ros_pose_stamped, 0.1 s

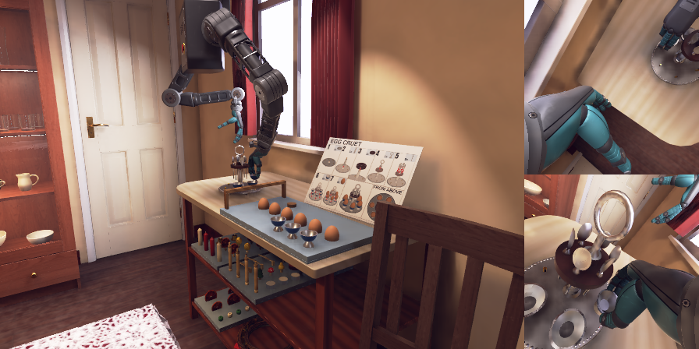R 216 -53 74, -1 -1 -100, -17 98 0, 43, tips 15 17 124, 24 76 125, 6 75 125, -10 42 59. L 143 242 243, -70 11 -71, -71 5 70, 96, tips 15 12 123, 21 -106 124, 4 -106 125, -13 -107 122. Base. Camera -224 -1690 436, 27 94 -21, 96 -28 -1
right_pose: {position: {x: 0.2156, y: -0.0527, z: 0.0736}, orientation: {x: 0.087, y: -0.996, z: 0.003, w: 0.008}}
right_gripper: {position: 0.0435}
right_thumb: {thumb_x: 0.0155, thumb_y: 0.0169, thumb_z: 0.1245}
right_index: {index_x: 0.0236, index_y: 0.0757, index_z: 0.1253}
right_middle: {middle_x: 0.0060, middle_y: 0.0751, middle_z: 0.1252}
right_ring: {ring_x: -0.0098, ring_y: 0.0420, ring_z: 0.0592}
left_pose: {position: {x: 0.1431, y: 0.2418, z: 0.2429}, orientation: {x: 0.622, y: -0.684, z: -0.296, w: 0.239}}
left_gripper: {position: 0.0960}
left_thumb: {thumb_x: 0.0151, thumb_y: 0.0120, thumb_z: 0.1231}
left_index: {index_x: 0.0211, index_y: -0.1057, index_z: 0.1242}
left_middle: {middle_x: 0.0040, middle_y: -0.1062, middle_z: 0.1253}
left_ring: {ring_x: -0.0125, ring_y: -0.1069, ring_z: 0.1216}
base: {forward: 0.0000, left: 0.0000, turn_left: 0.000}

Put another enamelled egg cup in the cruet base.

right_pose: {position: {x: 0.2148, y: -0.0523, z: 0.0706}, orientation: {x: 0.084, y: -0.996, z: 0.000, w: 0.003}}
right_gripper: {position: 0.0285}
right_thumb: {thumb_x: 0.0145, thumb_y: 0.0229, thumb_z: 0.1235}
right_index: {index_x: 0.0232, index_y: 0.0722, index_z: 0.1249}
right_middle: {middle_x: 0.0063, middle_y: 0.0732, middle_z: 0.1248}
right_ring: {ring_x: -0.0098, ring_y: 0.0420, ring_z: 0.0591}
left_pose: {position: {x: 0.1431, y: 0.2415, z: 0.2428}, orientation: {x: 0.622, y: -0.685, z: -0.295, w: 0.240}}
left_thumb: {thumb_x: 0.0150, thumb_y: 0.0119, thumb_z: 0.1231}
left_index: {index_x: 0.0211, index_y: -0.1056, index_z: 0.1242}
left_ring: {ring_x: -0.0126, ring_y: -0.1069, ring_z: 0.1215}
